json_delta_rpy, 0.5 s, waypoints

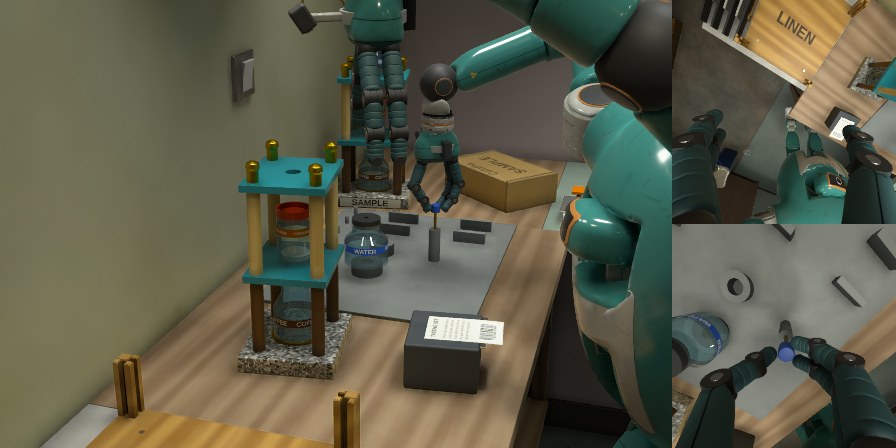R 222 -547 127, 1 1 -100, -97 -23 -1, 16, tips 0 -16 145, 12 16 147, -12 17 146. L 492 187 468, 0 0 -100, 0 -100 0, 126, tips 0 75 145, 12 -74 147, -12 -74 147. Base. Camera 671 1088 703, -14 -93 -34, -99 16 -1

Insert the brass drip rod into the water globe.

{"right": {"grip": 0.07, "thumb": {"thumb_x": 0.0, "thumb_y": 3.0, "thumb_z": -0.1}, "index": {"index_x": 0.0, "index_y": -3.4, "index_z": -0.4}, "middle": {"middle_x": 0.0, "middle_y": -6.7, "middle_z": 0.1}}, "left": {"position": {"x": 0.1, "y": 0.0, "z": -0.1}}, "base": {"forward": -0.1, "left": -0.1, "turn_left": 0.0}}
